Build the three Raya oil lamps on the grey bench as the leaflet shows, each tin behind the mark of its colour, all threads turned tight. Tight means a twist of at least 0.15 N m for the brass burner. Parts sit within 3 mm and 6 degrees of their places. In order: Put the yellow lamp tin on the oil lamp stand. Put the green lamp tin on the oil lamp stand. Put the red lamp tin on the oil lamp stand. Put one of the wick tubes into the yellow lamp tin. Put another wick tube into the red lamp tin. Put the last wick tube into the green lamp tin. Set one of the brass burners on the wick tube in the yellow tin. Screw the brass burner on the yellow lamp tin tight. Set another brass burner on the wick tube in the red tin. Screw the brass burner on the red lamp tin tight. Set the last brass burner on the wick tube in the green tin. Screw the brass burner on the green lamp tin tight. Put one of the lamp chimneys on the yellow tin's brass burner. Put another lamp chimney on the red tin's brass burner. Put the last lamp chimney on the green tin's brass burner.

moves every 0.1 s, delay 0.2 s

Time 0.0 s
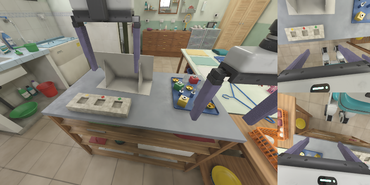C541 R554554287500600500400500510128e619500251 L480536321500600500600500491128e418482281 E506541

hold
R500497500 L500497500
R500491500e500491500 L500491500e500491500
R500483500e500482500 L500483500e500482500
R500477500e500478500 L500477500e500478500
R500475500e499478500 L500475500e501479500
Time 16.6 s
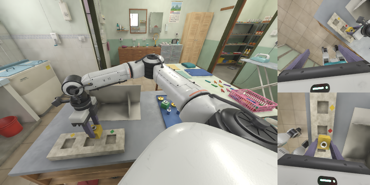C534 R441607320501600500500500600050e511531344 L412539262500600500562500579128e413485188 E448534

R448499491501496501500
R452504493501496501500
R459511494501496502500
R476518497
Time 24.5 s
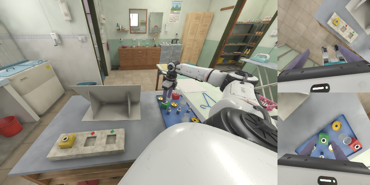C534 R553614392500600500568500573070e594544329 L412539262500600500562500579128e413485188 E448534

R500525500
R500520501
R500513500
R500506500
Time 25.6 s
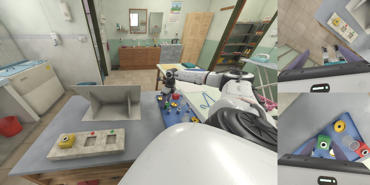C534 R553626392500600500568500573070e593543330 L412539262500600500562500579128e413485188 E448534

hold
hold
hold
R499492500
R499481499
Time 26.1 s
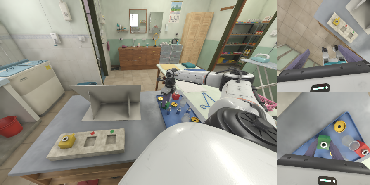C534 R553626392500600500568500573050e593543330 L412539262500600500562500579128e413485188 E448534

R497468495500499500500
R493461489500498500500
R483469476500495500500
R474483463499490500500e507505492
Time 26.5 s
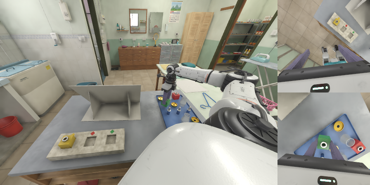C534 R552616390500600501567500574050e594543329 L412539262500600500562500579128e413485188 E448534

R470493457499488499500e505507494
R469497456499489500500e504502496
R468499455499489500500e501499499
R467499454499489500500e499499502
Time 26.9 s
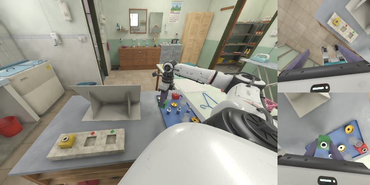C534 R541609375501600501556499583050e597545326 L412539262500600500562500579128e413485188 E448534

R465498456499489501500e492497508
R463499458498489501500e487496513
R461499461499488500500
R458499464499488500500
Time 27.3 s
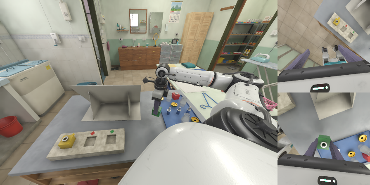C534 R526608356500600501542499591050e597544327 L412539262500600500562500579128e413485188 E448534

R456499466499489500500
R455498469499489501500
R453498471499489501500
R452498474499489501500
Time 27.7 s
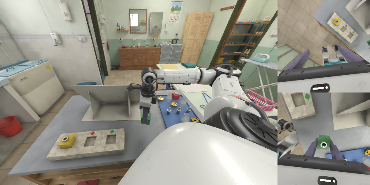C534 R508608340501600501525499597050e585540337 L412539262500600500562500579128e413485188 E448534

R450498478500489501500e445487520
R450498479500489501500e443487515
R449498480500489501500e442489510
R450499481500489501500e442491504
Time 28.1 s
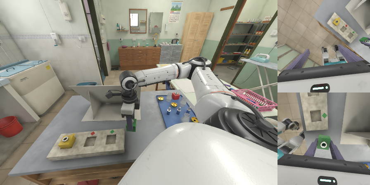C534 R487608329501600500509500600050e562535347 L412539262500600500562500579128e413485188 E448534

R453503482500490501500
R460510484500491501500
R477517491
R493520497
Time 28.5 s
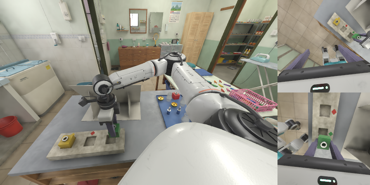C534 R466608321501600500493500600050e536531350 L412538261500600500562500579128e413485188 E448534

R500514500
R501506501
hold
hold
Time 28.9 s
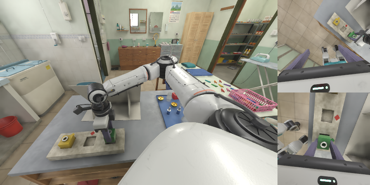C534 R462615319500600500490500600050e529534349 L412538262500600500562500579128e413485188 E448534

hold
R500500500
R499502500
R499503500500499500500
R500504500
R500504499
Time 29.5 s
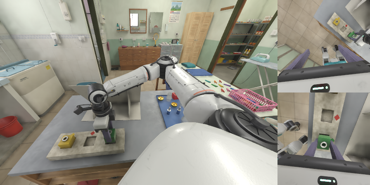C534 R462615319500600500490500600050e529534349 L412538262500600500562500579128e413485188 E448534

R500505499
R500504500
R500504500
R500504500
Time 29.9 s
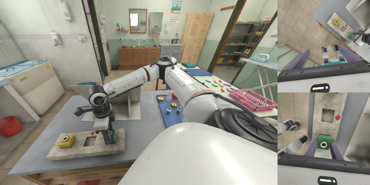C534 R461617319500600500489500599050e529535349 L412538262500600500562500579128e413485188 E448534

R500504500
R500504500
R500505500
R500504500
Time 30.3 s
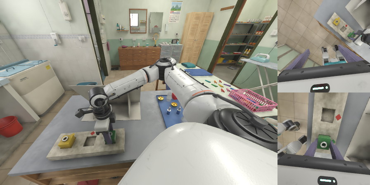C534 R462619319500600500489500599050e528536349 L412538262500600500562500579128e413485188 E448534

R500502500
hold
hold
R500501500500500500516
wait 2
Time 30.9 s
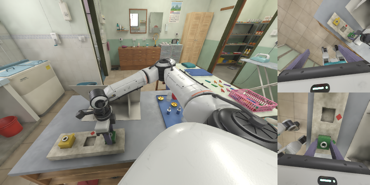C534 R461621319500600500489500599050e528537349 L412538262500600500562500579128e413485188 E448534

hold
hold
hold
R500492500
R501482501
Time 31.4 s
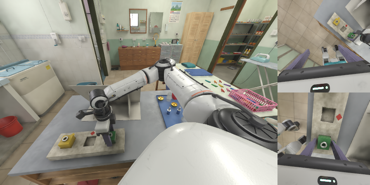C534 R461621319500600500489500599066e528537349 L412538262500600500562500579128e413485188 E448534

R504470502e508484500
R510464505500501500492
R523471513500507500500
R537483520500513501500
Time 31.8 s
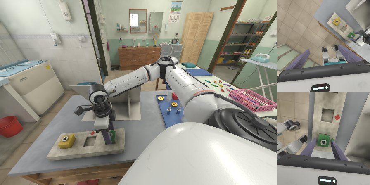C534 R462614320500600500489500599066e530533349 L412538262500600500562500579128e413485188 E448534

R545493523501514501500
R546498524501514501500
R547501524501514500500
R547501525501514500500
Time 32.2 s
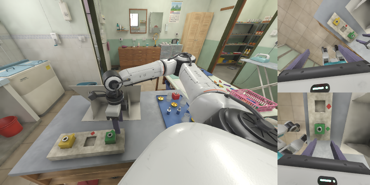C534 R476605327497600501505499600058e549532349 L412539262500600500562500579128e412485188 E448534

R546500525501514500500
R546500526502514501500
R546500526502513501500
R545500527501513500500
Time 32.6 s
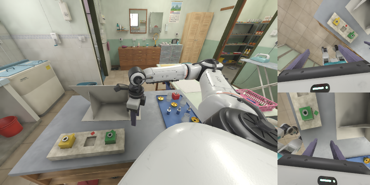C534 R497605338496600503526498596058e574537343 L412539262500600500562500579128e412485188 E448534

R544500529501514500500e534514471
R543500531501514501500e529515472
R542500532502514501500e524512474
R542500533502514500500e517509479
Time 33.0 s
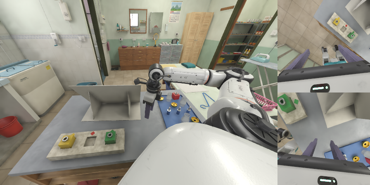C534 R517605350495600506546497589058e593543330 L412539262500600500562500579128e413485188 E448534

R540500534501514501500
R539500536501514501500
R538500538502514501500
R536500539502514501500e503504495
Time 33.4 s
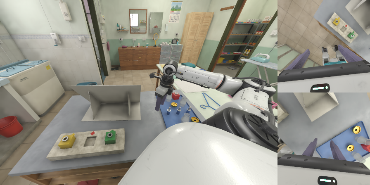C534 R535605365494600508564498577058e602548320 L412539262500600500562500579128e413485188 E448534

R535500539502514501500e498503502
R534500540502514500500e496499506
R533500542502514500500e494497509
R532499543502514501500e492496511
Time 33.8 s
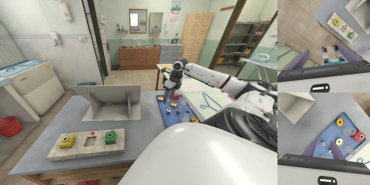C534 R551605381494599511579498562058e604549317 L412539262500600500562500579128e412485188 E448534

R532499543502514501500e489493515
R532500543502514501500e486492518
R531500543502513501500e483491520
R531500543503513500500e479491522
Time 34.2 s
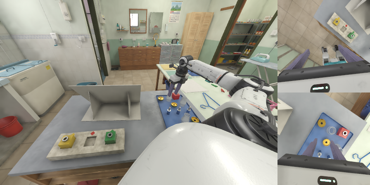C534 R566605400495599513590499543058e600547323 L412538262500600500562500579128e413485188 E448534

R528506540502513500500
R523512534502511501500
R514518520502506500500
R504520508
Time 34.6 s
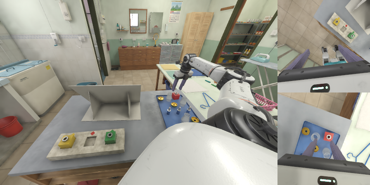C534 R580606417496599515597501525058e590542332 L412538262500600500562500579128e413485188 E448534

R499514502
hold
hold
R500500500
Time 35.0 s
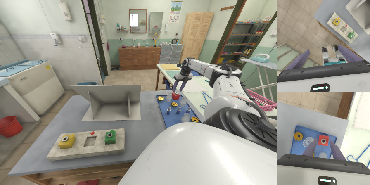C534 R584613422496599516598500520058e586541336 L412538262500600500562500579128e413485188 E448534

hold
hold
hold
R500507500500501500500
R500514500
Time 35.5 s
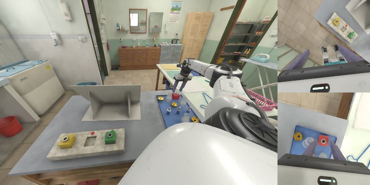C534 R584614422496598517598500520058e586541336 L412539262500600500562500579128e413485188 E448534

R500521500500501500500
R500525500
R500520500
R500513501
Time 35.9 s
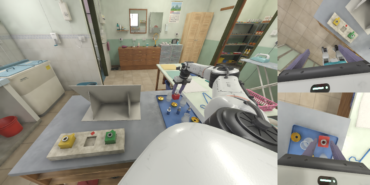C534 R584621422497599517598500518058e585541337 L412539262500600500562500579128e413485188 E448534

hold
R500502500
hold
R500500500500500500484
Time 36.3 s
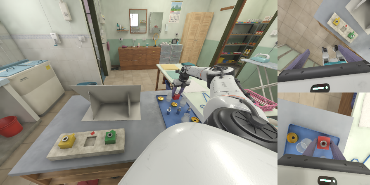C534 R584626422497598517598500518058e583542338 L412539262500600500562500579128e413485188 E448534

hold
hold
hold
hold
hold
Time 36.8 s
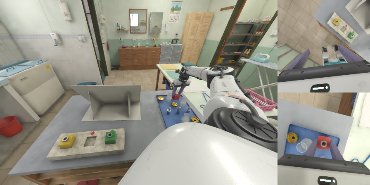C534 R584626422497598517598500518050e583542338 L412539262500600500562500579128e413485188 E448534

hold
R500500500500500500490
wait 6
R500492500
R500482500
R500468500
R498458498
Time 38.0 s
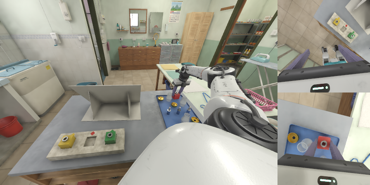C534 R584623422497599517598500518050e584542337 L412539262500600500562500579128e413485188 E448534

R491456490
R485461480
R478476470e523511479
R470491461e524514476
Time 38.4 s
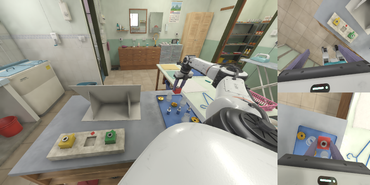C534 R581606420497598517598500518050e588541334 L412539262500600500562500579128e413485188 E448534

R466499457499501500500e521514476
R466500457
R466500457
R466501456
